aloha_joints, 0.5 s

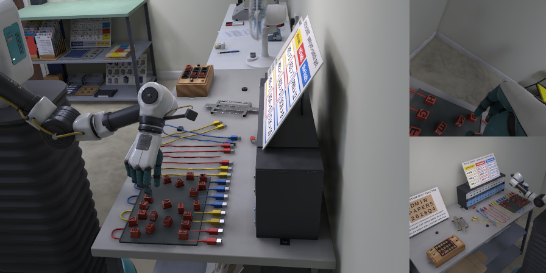R joints 40 -1 68 -40 -112 89, 524 -335 963, 0 0 -100, -22 -97 0, 14, tips 15 26 124, 15 68 125, 7 43 74, -10 40 66, -22 39 60. Torso joints 403. Base. Camera 777 -1174 1570, -12 87 -48, 99 10 -7
[0.702, -0.010, 1.191, -0.696, -1.955, 1.558, 0.15, 0.015, 0.026, 0.124, 0.015, 0.068, 0.125, 0.007, 0.043, 0.074, -0.010, 0.040, 0.066, -0.022, 0.039, 0.060, 0.403, 0.000, 0.000, 0.000]

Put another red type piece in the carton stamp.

[0.703, -0.009, 1.186, -0.694, -1.953, 1.559, 0.15, 0.016, 0.026, 0.124, 0.015, 0.067, 0.125, 0.007, 0.044, 0.075, -0.010, 0.040, 0.066, -0.021, 0.039, 0.059, 0.403, -0.003, -0.011, -0.031]
